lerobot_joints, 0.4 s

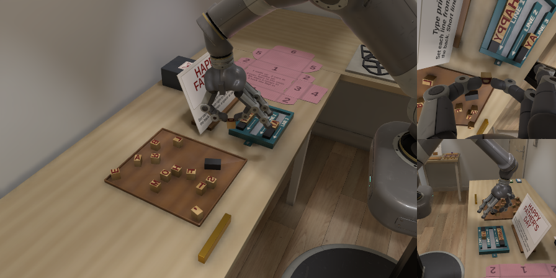R joints -33 43 -56 106 15 72 110, 535 -95 93, -17 -3 -99, -97 -20 17, 16, tips 0 -21 158, 30 106 171, 0 18 160, -30 106 171. Torso joints 694. Camera 294 713 697, 28 -73 -63, -93 -36 0
{"j1.pos": -32.7, "j2.pos": 43.2, "j3.pos": -55.9, "j4.pos": 106.1, "j5.pos": 14.8, "j6.pos": 72.1, "j7.pos": 110.1, "grip.pos": 11, "thumb_x.pos": 0.0, "thumb_y.pos": -21.3, "thumb_z.pos": 158.0, "index_x.pos": 30.3, "index_y.pos": 105.8, "index_z.pos": 170.7, "middle_x.pos": 0.0, "middle_y.pos": 18.4, "middle_z.pos": 160.0, "ring_x.pos": -30.3, "ring_y.pos": 105.7, "ring_z.pos": 170.9, "t1.pos": 693.9}

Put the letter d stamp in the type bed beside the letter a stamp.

{"j1.pos": -23.5, "j2.pos": 43.8, "j3.pos": -59.5, "j4.pos": 111.8, "j5.pos": 15.1, "j6.pos": 72.3, "j7.pos": 108.5, "grip.pos": 1, "thumb_x.pos": 0.0, "thumb_y.pos": -19.2, "thumb_z.pos": 156.9, "index_x.pos": 30.3, "index_y.pos": 105.7, "index_z.pos": 170.8, "middle_x.pos": 0.0, "middle_y.pos": 15.1, "middle_z.pos": 158.5, "ring_x.pos": -30.3, "ring_y.pos": 106.2, "ring_z.pos": 170.2, "t1.pos": 693.9}
